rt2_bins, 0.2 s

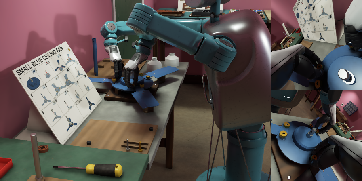R 607 -30 80, 0 0 -100, -42 91 0, 15, tips 15 31 125, 24 60 126, 6 61 126. L 507 78 79, 0 0 -100, -42 -91 0, 14, tips 15 -32 125, 24 -61 125, 6 -60 125. Base. Camera 146 1512 616, 22 -91 -36, -97 -23 -2

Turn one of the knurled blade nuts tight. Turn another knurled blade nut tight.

0 128 128 128 128 128 113 255 129 140 123 127 122 126 128 123 125 128 127 128 128 128 114 255 130 116 123 127 131 126 127 132 125 128 128 128
